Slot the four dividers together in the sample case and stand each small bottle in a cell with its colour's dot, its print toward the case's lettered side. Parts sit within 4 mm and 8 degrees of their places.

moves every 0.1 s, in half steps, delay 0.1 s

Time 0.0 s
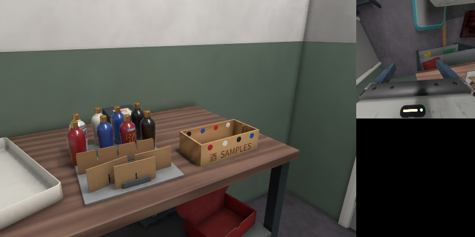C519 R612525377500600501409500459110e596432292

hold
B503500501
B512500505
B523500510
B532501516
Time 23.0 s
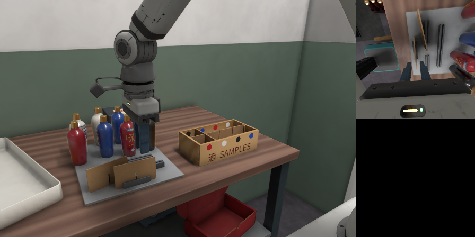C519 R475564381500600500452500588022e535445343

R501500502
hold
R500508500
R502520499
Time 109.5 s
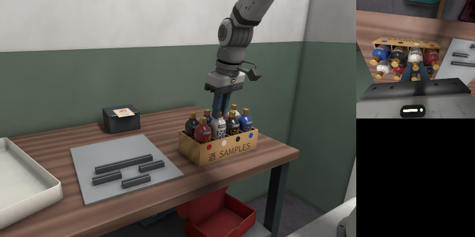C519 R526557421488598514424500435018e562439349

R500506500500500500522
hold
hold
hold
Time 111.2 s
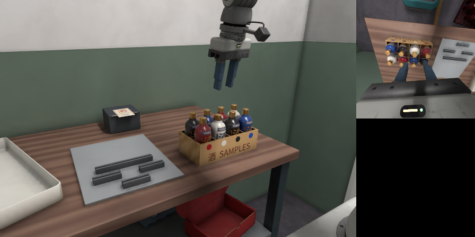C519 R528532416490599512425500434040e568434335

R525462448494500494500
R521476460494500496500
R514486472
R506494487497500499500
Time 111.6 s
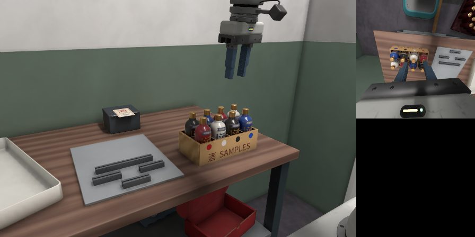C519 R533524406494599508425500434040e573432324

hold
R500502500
hold
hold
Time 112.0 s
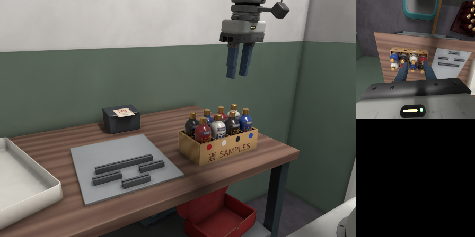C519 R534524405494600507425500434040e574432323

hold
hold
hold
hold
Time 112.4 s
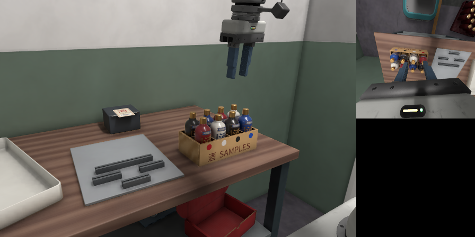C519 R534524405494600507425500434040e574432323

hold
hold
hold
hold
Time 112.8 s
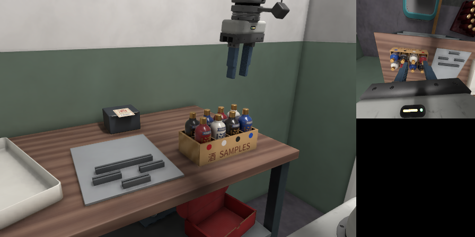C519 R534524405494600507425500434040e574432323

done
